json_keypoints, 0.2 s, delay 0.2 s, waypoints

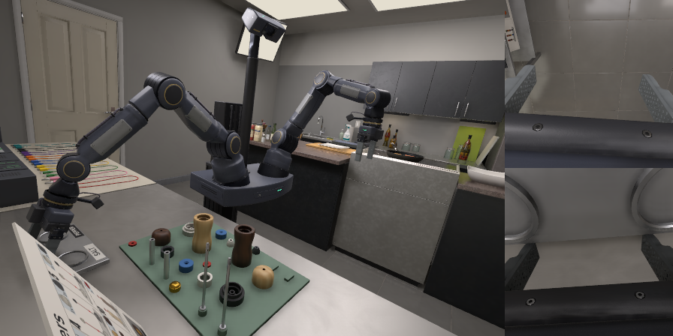R 112 -804 884, 4 -40 -92, 99 12 -1, 110. L 483 167 1139, 0 0 -100, 0 100 0, 110. Base. Camera 837 -842 1291, -67 70 -25, 70 70 11
{"right": {"points": [107.3, -756.5, 994.1, 47.5, -811.8, 884.7, 176.4, -796.8, 883.6]}, "left": {"points": [483.0, 166.5, 1258.8, 482.8, 231.7, 1138.9, 482.8, 101.7, 1138.7]}, "base": [0.0, 0.0, 0.000]}

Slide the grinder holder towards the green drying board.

{"right": {"points": [103.5, -740.3, 991.6, 44.7, -793.2, 880.4, 173.5, -775.9, 880.0]}, "left": {"points": [482.9, 167.2, 1258.9, 482.8, 232.2, 1138.9, 482.8, 102.2, 1138.9]}, "base": [-0.1, -0.3, 0.001]}
